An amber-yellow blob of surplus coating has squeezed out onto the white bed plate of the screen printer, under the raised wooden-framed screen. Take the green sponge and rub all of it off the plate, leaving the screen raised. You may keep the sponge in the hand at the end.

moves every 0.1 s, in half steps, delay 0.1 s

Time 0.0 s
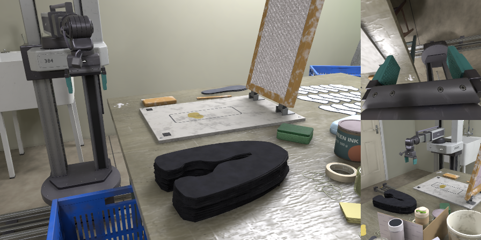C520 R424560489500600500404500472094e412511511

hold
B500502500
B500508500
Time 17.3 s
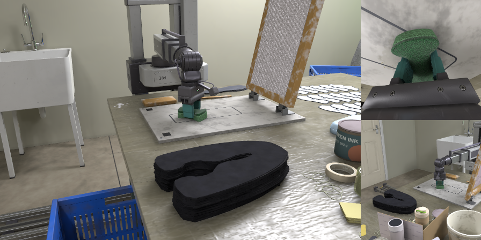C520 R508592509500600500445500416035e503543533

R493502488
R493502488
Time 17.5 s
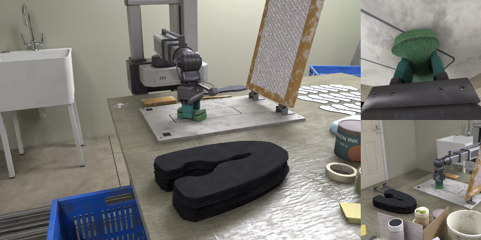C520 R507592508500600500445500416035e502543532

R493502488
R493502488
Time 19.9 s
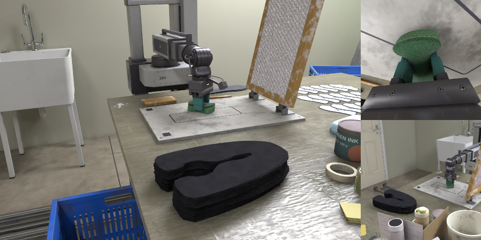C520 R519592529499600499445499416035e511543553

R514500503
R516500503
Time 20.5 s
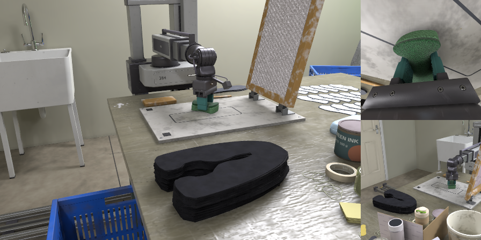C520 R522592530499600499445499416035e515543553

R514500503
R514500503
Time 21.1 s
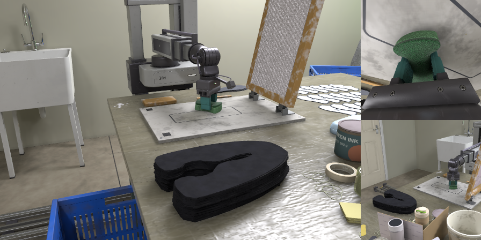C520 R525592529499600500445500416035e516543552

R465502425
R448502408
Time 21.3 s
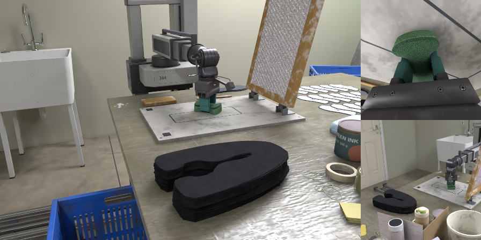C520 R522592522500600500445500416035e514543545

R440502407
R440500415
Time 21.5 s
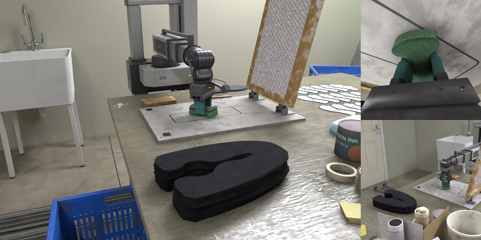C520 R516592512500600501445501416035e509543536

R455500438
R470500463
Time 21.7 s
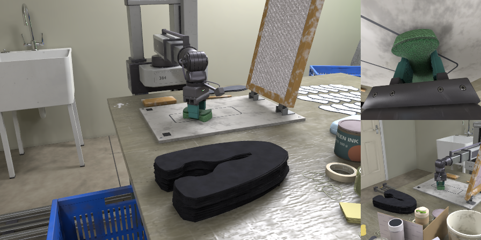C520 R511592505500600501445501416035e505543529

R479502481
R481502487
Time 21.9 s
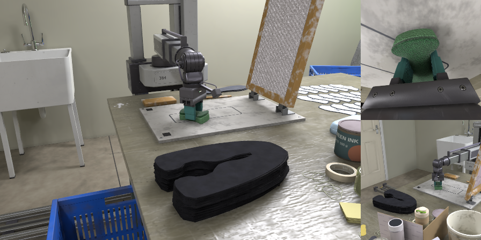C520 R509592503500600500445500416035e504543527

R484502491
R484500493
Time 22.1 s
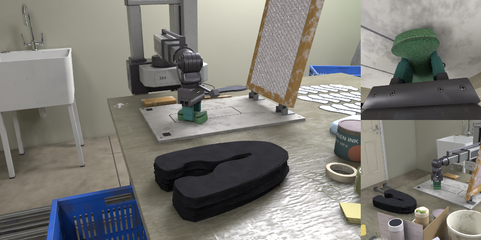C520 R507592503500600500445500416035e502543527

R484500493
R482500493
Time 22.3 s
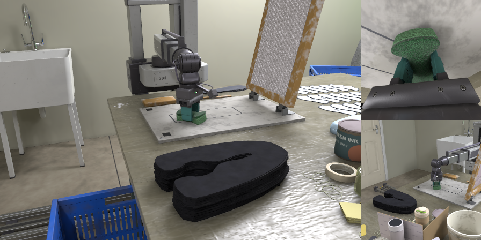C520 R506592502500600500445500416035e501543526

R482500493
R484502493
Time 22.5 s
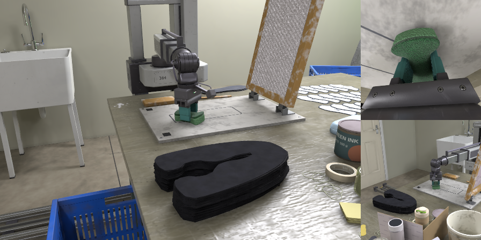C520 R504592502500600500445500416035e500543526

R486502493
R486500495
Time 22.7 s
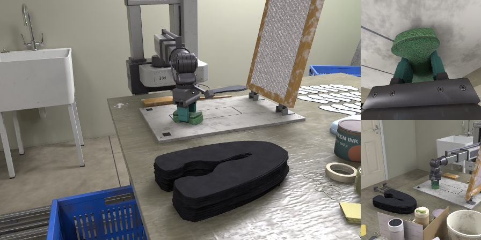C520 R503592501500600500445500416035e499543526

R484500495
R484500495
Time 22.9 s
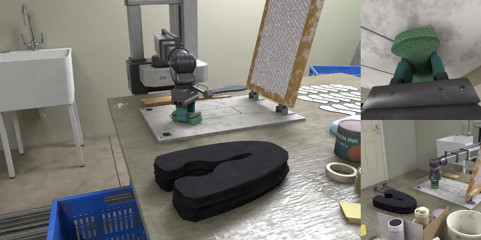C520 R502592501500600500445500416035e498543525

R484502495
R486502495
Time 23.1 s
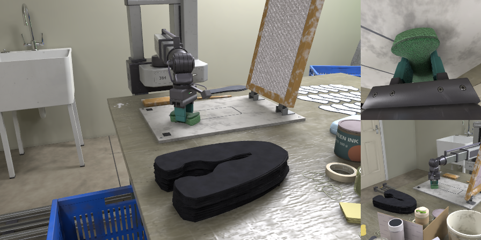C520 R500592501500600500445500416035e497543525

R488502495
R490500494
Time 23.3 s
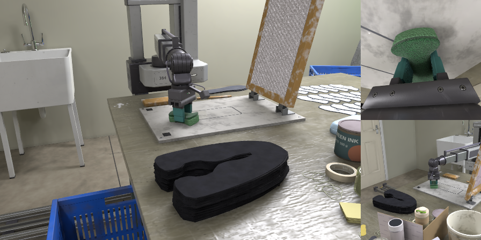C520 R499592500500600500445500416035e496543525

R492500494
hold
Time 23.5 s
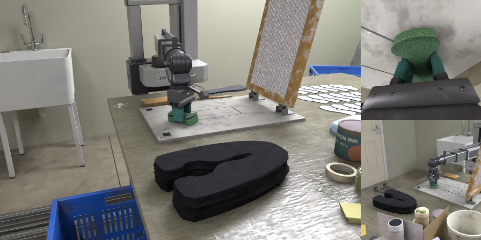C520 R499592500500600500445500416035e495543524

hold
hold
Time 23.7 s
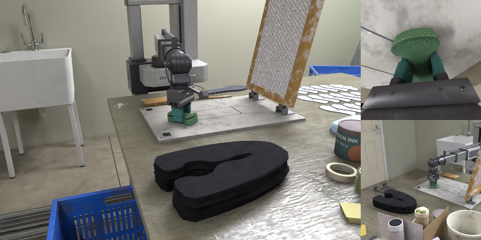C520 R499592500500600500445500416035e495543524

hold
R498492498e500490500
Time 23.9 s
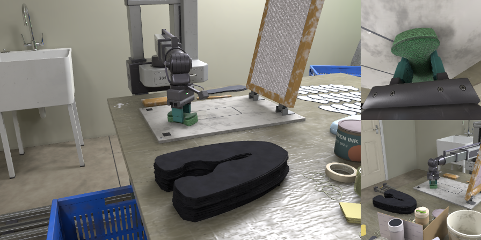C520 R499592500500600500445500416035e495543524

R498476498e500474500
R498458498e500462500
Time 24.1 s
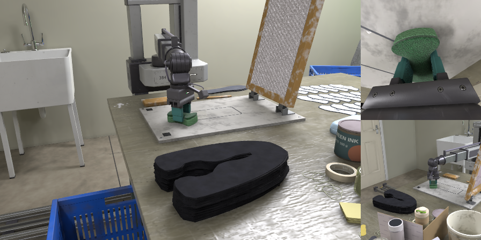C520 R498590500500600500445500416035e495541524

R498448500e500454500
R500448500e500454500
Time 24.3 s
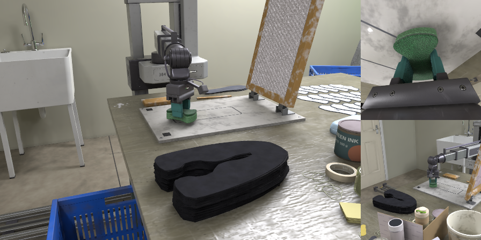C520 R498585500500600500445500416035e495536524

R500454500e500456500
R500468500e500468500
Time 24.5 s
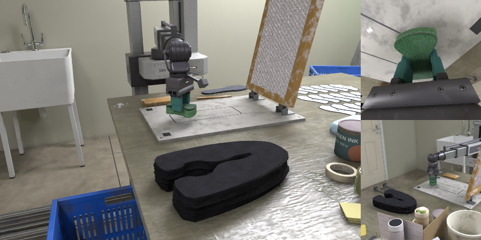C520 R498580500500600500445500416035e495531524

hold
hold
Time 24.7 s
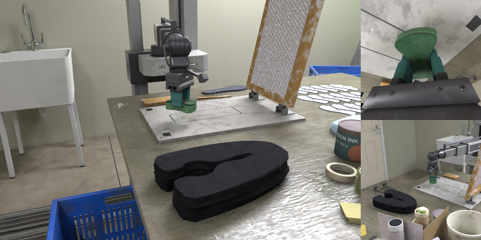C520 R498578500500600500445500416035e495529524

hold
R485500515
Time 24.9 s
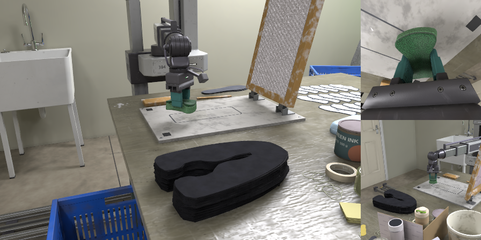C520 R498578500500600500445500416035e495529524

R465500532
R448500548
